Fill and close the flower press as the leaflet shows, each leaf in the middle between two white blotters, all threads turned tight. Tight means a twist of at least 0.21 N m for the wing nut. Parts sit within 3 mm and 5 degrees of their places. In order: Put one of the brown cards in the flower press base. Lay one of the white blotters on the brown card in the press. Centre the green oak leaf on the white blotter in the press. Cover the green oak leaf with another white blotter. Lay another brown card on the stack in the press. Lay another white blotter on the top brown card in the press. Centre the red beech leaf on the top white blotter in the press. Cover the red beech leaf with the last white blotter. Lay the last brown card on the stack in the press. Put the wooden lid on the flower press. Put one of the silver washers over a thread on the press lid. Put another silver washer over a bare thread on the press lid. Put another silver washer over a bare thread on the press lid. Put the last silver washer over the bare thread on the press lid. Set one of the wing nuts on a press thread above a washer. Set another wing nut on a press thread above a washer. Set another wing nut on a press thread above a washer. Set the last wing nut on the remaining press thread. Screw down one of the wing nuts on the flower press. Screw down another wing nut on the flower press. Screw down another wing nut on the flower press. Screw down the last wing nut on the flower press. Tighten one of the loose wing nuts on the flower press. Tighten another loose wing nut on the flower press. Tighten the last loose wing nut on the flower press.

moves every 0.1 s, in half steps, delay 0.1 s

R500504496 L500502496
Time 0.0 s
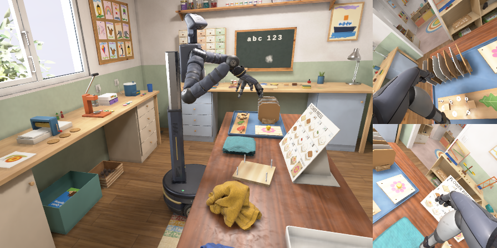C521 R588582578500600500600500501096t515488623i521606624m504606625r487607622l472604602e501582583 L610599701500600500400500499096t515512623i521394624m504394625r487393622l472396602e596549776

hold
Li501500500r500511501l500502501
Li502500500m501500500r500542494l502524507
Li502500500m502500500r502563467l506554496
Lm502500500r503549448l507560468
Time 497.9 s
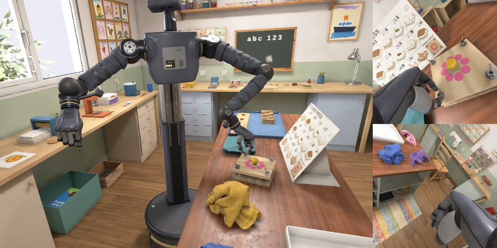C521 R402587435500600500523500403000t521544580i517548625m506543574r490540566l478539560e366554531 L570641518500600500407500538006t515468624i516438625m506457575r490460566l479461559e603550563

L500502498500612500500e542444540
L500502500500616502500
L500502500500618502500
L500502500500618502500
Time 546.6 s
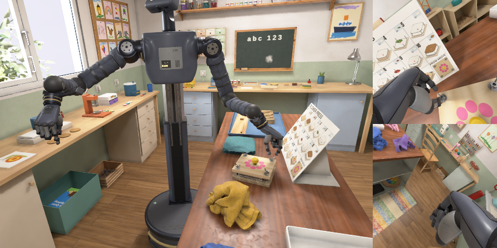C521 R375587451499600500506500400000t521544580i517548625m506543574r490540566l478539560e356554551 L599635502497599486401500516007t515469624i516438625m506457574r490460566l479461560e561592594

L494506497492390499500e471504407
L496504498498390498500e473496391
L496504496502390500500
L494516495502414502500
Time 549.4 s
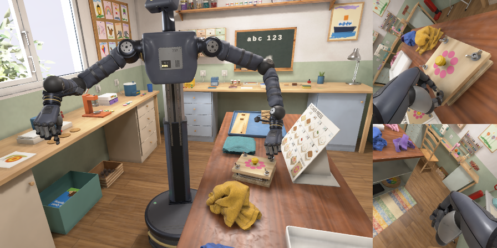C521 R375587451499600500506500400000t521544580i517548625m506543574r490540566l478539560e356554551 L598641502515598489565499576005t517467624i515438625m507456571r491459563l479460557e611544586

L500502500498530500500t499497500i500503500m499500500r499500499l501500500
L500502500500504500500t499498500i500502500m500500499r500500499l500500499
L500502498502476500500t500500499i500500499
L500504498502456500500t500501500i500498500m501500500r500500501
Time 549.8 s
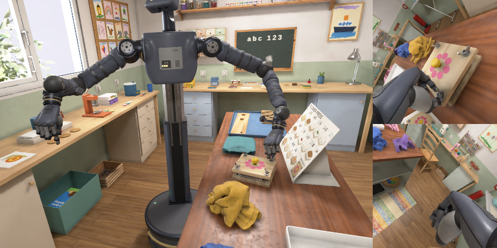C521 R375587451499600500506500400000t521544580i517548625m506543574r490540566l478539560e356554551 L598641502513598486575499566004t516467624i515439625m506456571r490459563l479461557e610548586

L500502498500452502500i500498500r500500501l500500501
L500498498500460502500t500502500m500500501
L500496498500466502500i500499500m499500502r500500501l500500501
L500496498502466504500t499502500r500500502l501500501e501498512
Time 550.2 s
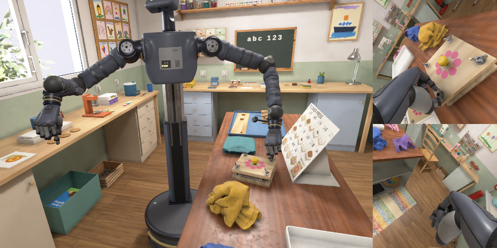C521 R375587451499600500506500400000t521544580i517548625m506543574r490540566l478539560e356554551 L598641502516598492551499586006t516468624i516438625m507456571r490459564l478461558e612543585

L500496498502464504500i499499500m499500502l501500502
L500494498502454504500
L502490496501440506500m500500501
L506488497501424510500t500499500i500501500
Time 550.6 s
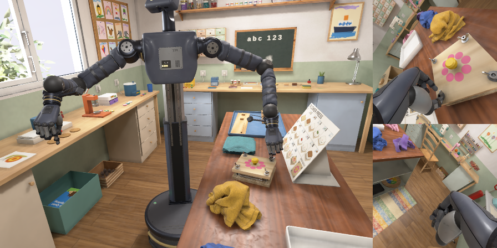C521 R375587451499600500506500400000t521544580i517548625m506543574r490540566l478539560e356554551 L597639502514599497523499597008t515470624i515437625m506456574r490459566l479461559e611546589

L508486497499404514500t500495499i501505499m500500499r500500499l500500499
L508488499494390518500t500499500i500501500m500500501r500501500l500499500
L508494501492386517500t500496499i500504499m500500499r500500499l500500499
L506500503488386515500t500501500i500499500m500500501r500500501l500500501
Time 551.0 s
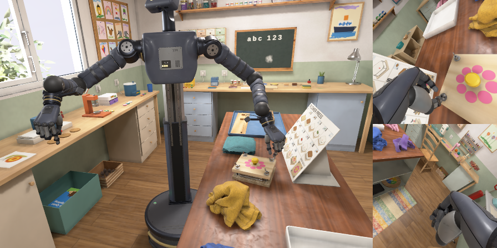C521 R375587451499600500506500400000t521544580i517548625m506543574r490540566l478539560e356554551 L598636501502600501453500588005t515467624i516439625m506456574r490460565l479461559e600563599

L502504502485386513500t500497499i500503499m500500499r500500499l500500499
L498506502485386509500t500494498i501506498m500500497r500500497l500500497
L496506502485388505500l501500497e393570441
L494504499486388501500t500496499m500500497r500500497l501499497
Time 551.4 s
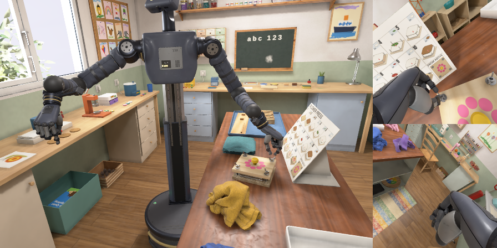C521 R375586451499600500506500400000t521544580i517548625m506543574r490540566l478539560e356554551 L599636502497599488403500524000t515463622i516444623m506456571r490460563l479461557e577584597

L494504499490386499500t500507503i499493503m500500503r500500502l500500502e409538403
L492504497494384499500m500500502l500501504
L493504493500386500500i499494502m500500502r499500503l500501503
L493512491502404500500m500500502r499500502
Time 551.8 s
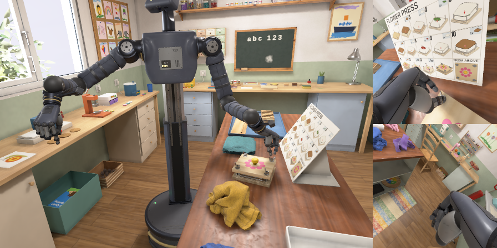C521 R375587451499600500506500400000t521544580i517548625m506543574r490540566l478539560e356554551 L599636503510598483418499443005t515467624i516439626m506456572r491460564l479461559e557593579

L495530491502446500500r500500501
L496540496
L500526500
hold
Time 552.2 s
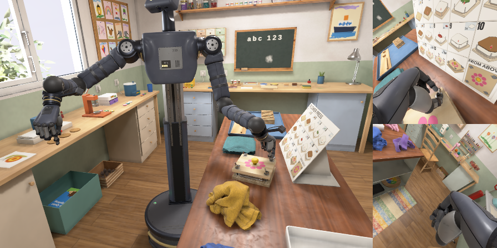C521 R375587450499600500506500400000t521544580i517548625m506543574r490540566l478539560e356554551 L598641502515598489442500419006t515469625i516438626m506457574r490460566l479461559e550592563

hold
hold
hold
L500504498
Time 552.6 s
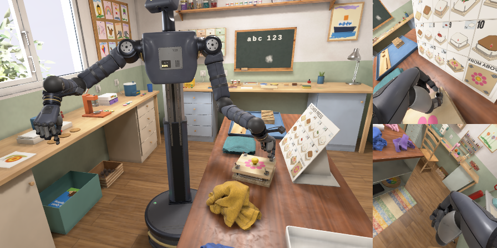C521 R374587451500600500506500400000t521544580i517548625m506543574r490540566l478539560e356554551 L598641502515598489441500419006t515469625i516438626m506457574r490460566l479461559e550592563

hold
L502504500500506502500e509500507
L504504500500542500500e523508550
L508504501500586498500
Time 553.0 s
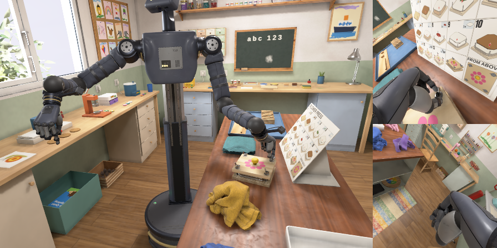C521 R375587451499600500506500400000t521544580i517548625m506543574r490540566l478539560e356554551 L598641502514598488437499422006t515469625i516438626m506457574r490460566l479461559e550592563

L506504503502610500500
L506502501504616502500e577486616
L504502498510616503500
L504502496514616501500t498499499e602450582
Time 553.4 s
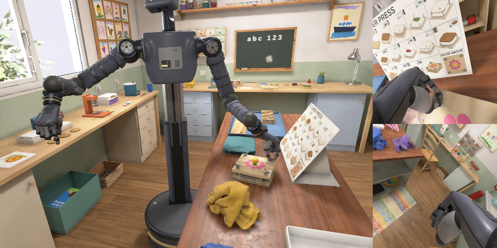C521 R374586451500600500506500400000t521544580i517548625m506543574r490540566l478539560e356554551 L599642502502599484401500490008t517469625i515437626m506457574r490460566l479461559e562592585

L503502494514614497500
L501502494515614493500t497499499i500501499e613422541
L498502496515614487500
L498502496514614485500
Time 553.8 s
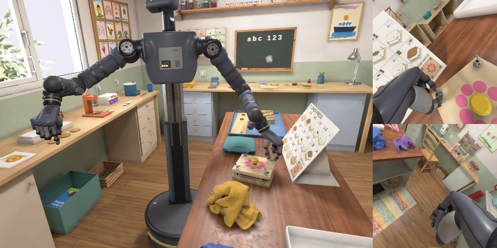C521 R375587451500600500506500400000t521544580i517548625m506543574r490540566l478539560e356554551 L598642502498600498426500567007t515469624i515437625m506456574r490460566l479461559e583580598

L496502498510614485500
L496502498506612484500t501496499i501505499m500500499e594380465
L498502500501594486500t501492498i501509498m500500497r500500497l500500498
L502500502499572492500t502491498i502509498l501500497
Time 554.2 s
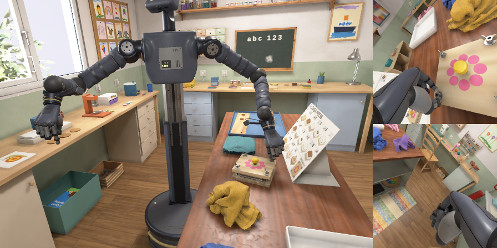C521 R375586451499600500506500400000t521544580i517548625m506543574r490540566l478539560e356554551 L598642501512599501499499600005t515467624i515438625m506456574r490460566l479461559e604558595

L500500502499560494500t501494499i501506499m500500497r500500497
L502500502498546496500t501496499i501504499m500500497r500500497l501499497
L504502500498534498500t500499500i500501500m500500497r500500497
L504504500498528498500m500500497r500499498l500499498
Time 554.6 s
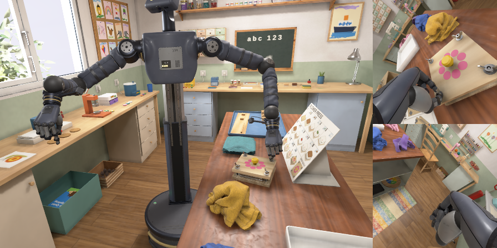C521 R375587451499600500506500400000t521544580i517548625m506543574r490540566l478539560e356554551 L598642502516599495538499592002t516465623i516440625m507456570r490460561l479461555e612544586

L502504502498526498500t499500500
L502504502500524500500t498500500i500500499m499500500r499499501l500500501
L500504500500526500500t498501500m500500502
L500504500500540500500r500500502l500500502
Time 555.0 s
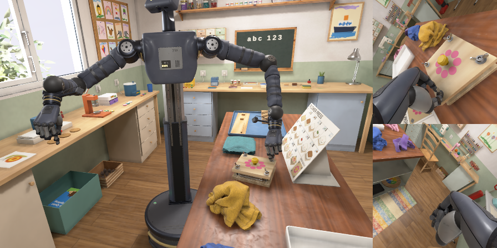C521 R375587451499600500506500400000t521544580i517548625m506543574r490540566l478539560e356554551 L598642502516598491554499584003t516466624i516439625m506456568r490459561l479460555e613540582

L500502502498552500500t498501500i500500501m500500502r500501502l500500502
L500502500496544500500t498499500i500502500
L500502500498524500500t498498499i500503499l501500500
L500502500500496500500t499499499i500502499m500500499r500500499l500500499
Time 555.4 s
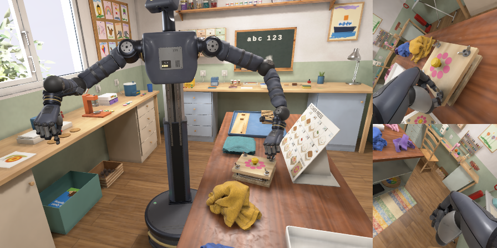C521 R375586451499600500506500400000t521544580i517548625m506543574r490540566l478539560e356554551 L598642502513598485577500564004t516467624i516439625m506456570r490460563l479460557e611545584

L500502498502472500500t501500500i500499500
L502502498502458500500t501501500i500497500
L502502498502456500500
L502500498500464502500t500502500m500500502r500500501l500500501
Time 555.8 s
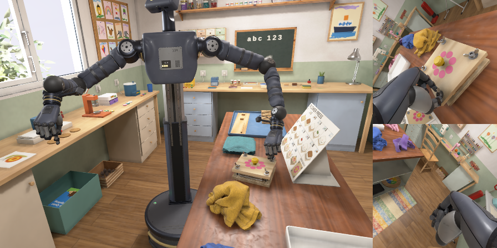C521 R375587451499600500506500400000t521544580i517548625m506543574r490540566l478539560e356554551 L598642502515598489562499579005t516467624i516438625m506456569r490460562l478460556e612543583

L500498498500474502500t499502501r500500502l500500502
L500498500502478502500t499502501i499499501m500500502
L498498498502478502500m500500502r500500502l501500502
L500498500502474502500m500500502r500500502
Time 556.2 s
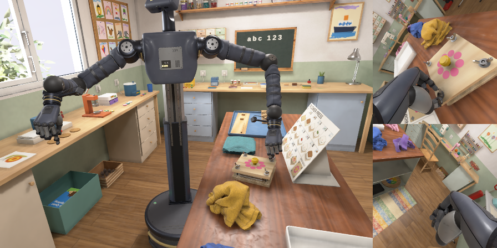C521 R375587450499600500506500400000t521544580i517548625m506543574r490540566l478539560e356554551 L598641502516599493545499589009t515470625i515436625m506456572r490460564l478460558e613538581

L502496498502464504500m500500502r500500502
L504494498501452506500l500501501
L502490496501436508500t500499500i500502500
L504486496499412512500
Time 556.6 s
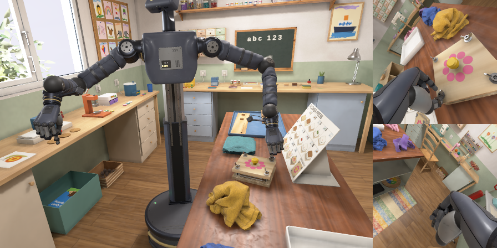C521 R375587451499600500506500400000t521544580i517548625m506543574r490540566l478539560e356554551 L598639502513599499517499598009t515470625i515436626m507456574r490460566l479461559e612543587

L508484497496392516500
L508490499492384517500
L506498501488382517500
L504504504486380515500e415604502
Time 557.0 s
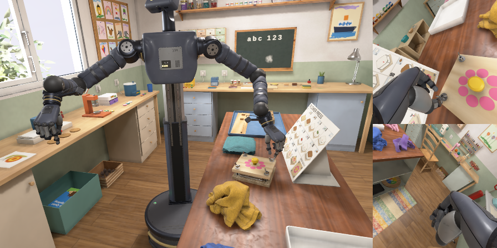C521 R375586451499600500506500400000t521544580i517548625m506543574r490540566l478539560e356554551 L599636502500600500443500582007t515469625i515438626m507456574r490460566l478461560e603559596

L500504504485380513500
L496504502483382506500
L494506499486382503500e400580438
L492506499488380499500
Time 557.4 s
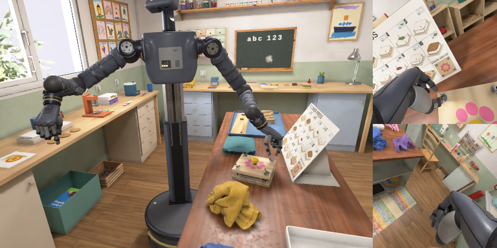C521 R375586451499600500506500400000t521544580i517548625m506543574r490540566l478539560e356554551 L599636503498599486400499508007t515469625i515438626m507456574r490460566l478461560e584580594

L492504495494380497500
L491504493500380500500e418522375
L491512491502398500500e441502386
L493530491502444500500
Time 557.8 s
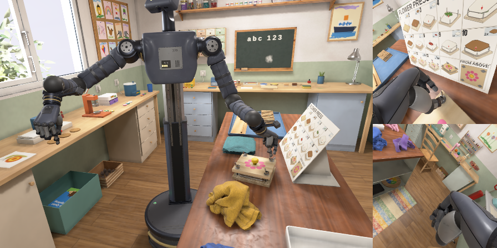C521 R374587451499600500506500400000t521544580i517548625m506543574r490540566l478539560e356554551 L599636503513598486430499429007t515469625i515438626m507456574r490460566l478461560e564590574

L498540496502500500500
L504526500500558500500
L504508502500596500500
L502502500502610502500e576482608
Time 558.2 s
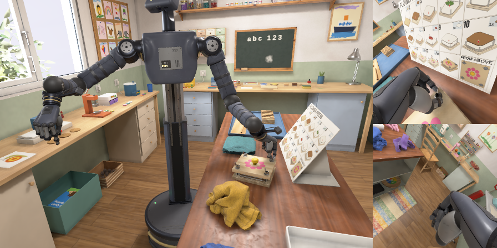C521 R375587450499600500506500400000t521544580i517548625m506543574r490540566l478539560e356554551 L599642502511598486422500438007t515469625i515438626m507456574r490460566l478461560e562590570

L502502498506612503500
L502502496510614503500t498499499
L501502494514612501500t497498499e596432562
L499502494514612497500
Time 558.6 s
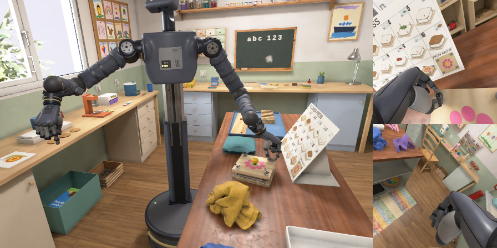C521 R375587451500600500506500400000t521544580i517548625m506543574r490540566l478539560e356554551 L599642502498599488401500514008t517470625i515437626m507456574r490460566l478461560e578584590

L499502494515612493500
L496500496515612489500t497498499i500501499e588406507
L496500498514610485500
L496502498510610483500t497499500
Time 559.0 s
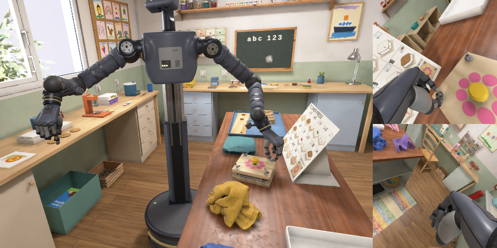C521 R375586451499600500506500400000t521544580i517548625m506543574r490540566l478539560e356553551 L598642502501600501442500581007t515469624i515437625m507456574r490460566l478461560e597567596

L496502500506606484500t498500500
L498502500501592488500t500497499i501504499r500500499l501500499
L498502502499580490500t501493498i501507498m500500497r500500497l501500497
L500500502499564494500
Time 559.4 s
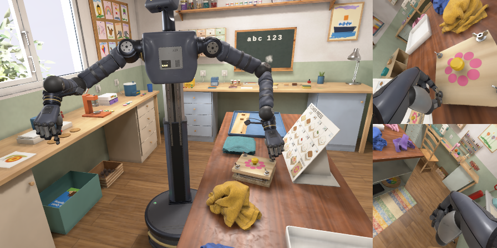C521 R375587451499600500506500400000t521544580i517548625m506543574r490540566l478539560e356553551 L598642502513599500510499600006t515468624i516439625m507456574r490460565l479461559e609550590

L502500502498548496500t501495499m500500497r500500497l501500497
L500500500498536498500t500499500i500502500m500500497r500500497
L500500500498526498500m500500497l500499498
L500502500498518500500i500501500m500500497r500499498e506476482
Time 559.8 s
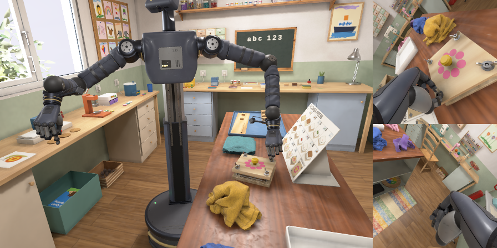C521 R375587451499600500506500400000t521544580i517548625m506543574r490540566l478539560e356553551 L598642502516599493542499591004t516467624i516440625m507456570r490460561l479461556e613539581

L502504502500516500500
L502502502500518498500
L500502502500522498500t498500500i500499500m500500501r500499501
L500504502500532500500m500500502l500500501
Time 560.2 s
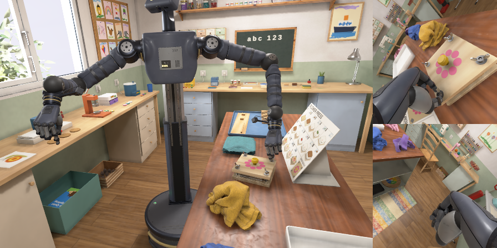C521 R375587451499600500506500400000t521544580i517548625m506543574r490540566l478539560e356554551 L598642502516598491553499585004t517467624i516440625m507456567r490459560l479460555e613537579

L502504500500546500500t498501500m500500502r500500502l500500502
L500502500498550500500m499500502
L500502500498534500500t498502500m499500502r500501502l500500502
Lt498501500
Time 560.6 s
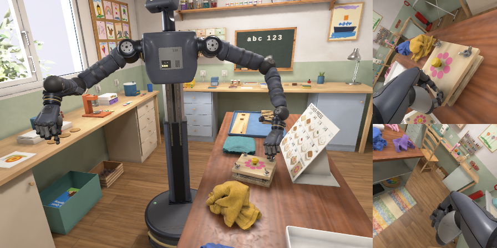C521 R375586451499600500506500400000t521544580i517548625m506543574r490540566l478539560e356554551 L598642502513598486576499565006t516468624i516438625m506456570r491459562l479460556e612543582

Lt499498500i500502500
Lt499497499i500503499r499500499l501500499
Lt499496499m500500499
Lm500500498r500499498e497506508
